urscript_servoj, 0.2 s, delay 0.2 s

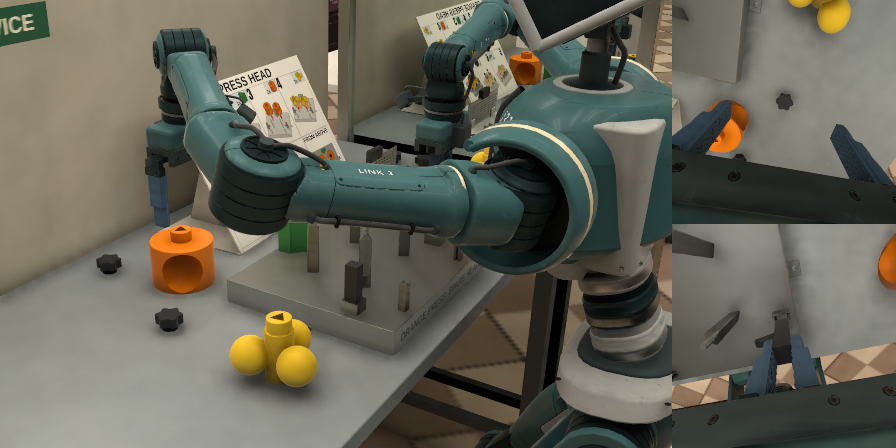R joints 119 38 -101 134 -69 80 93, 286 -106 145, 0 0 -100, -1 -100 0, 17. L joints 107 53 -89 91 -79 104 -141, 481 296 209, 1 0 -100, 0 100 0, 110. Torso joints 364. Base. Camera -236 1103 644, 47 -79 -40, -86 -52 1
servoj([2.0741, 0.6579, -1.7708, 2.3357, -1.2015, 1.3907, 1.6147]) # right
rq_move(216) # right
servoj([1.8735, 0.9279, -1.5600, 1.5894, -1.3828, 1.8125, -2.4549]) # left
rq_move(0) # left
set_torso([0.364])
set_base([0.000, 0.000, 0.0000])

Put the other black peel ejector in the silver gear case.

servoj([2.0707, 0.6532, -1.7693, 2.3387, -1.2025, 1.3851, 1.6220]) # right
rq_move(252) # right
set_base([0.000, 0.000, 0.0001])
